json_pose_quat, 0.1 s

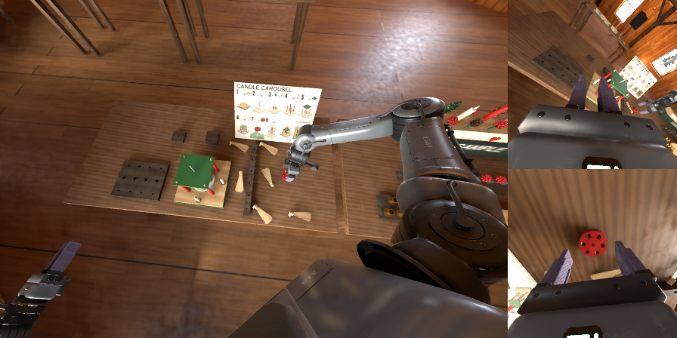R 348 -355 62, 0 0 -100, -73 68 0, 80. L 495 442 309, 73 -61 -31, -44 -76 47, 24. Base. Head -35 69. Camera 206 -32 873, 30 -21 -93, -57 -82 0
{"right": {"position": [0.348, -0.355, 0.062], "rotation": [0.001, -0.400, 0.917, -0.002], "gripper": 0.080}, "left": {"position": [0.495, 0.442, 0.309], "rotation": [0.336, 0.806, -0.070, 0.482], "gripper": 0.024}, "base": [0.000, 0.000, 0.000], "head": [-0.610, 1.200]}

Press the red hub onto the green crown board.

{"right": {"position": [0.349, -0.353, 0.039]}, "left": {"position": [0.495, 0.443, 0.309]}}
